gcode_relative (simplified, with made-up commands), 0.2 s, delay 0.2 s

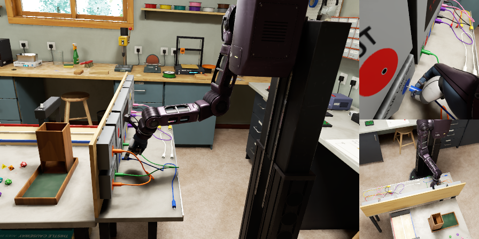R 467 -98 79, 49 39 -78, -2 -89 -46, 2, tips 13 28 105, 13 49 106, 6 38 54, -8 35 48, -18 34 44. Base. Camera 360 808 611, -9 -92 -38, -100 8 6

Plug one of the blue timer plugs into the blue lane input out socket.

G91 G1 X0.8 Y-0.5 Z0.1 A0.0 B0.0 C0.0 S0.0
M100 (thumb) 0.8 2.5 -1.3
M100 (index) 0.2 -3.8 -1.7
M100 (ring) 0.1 1.0 -0.9
M100 (little) -0.3 1.0 -1.1
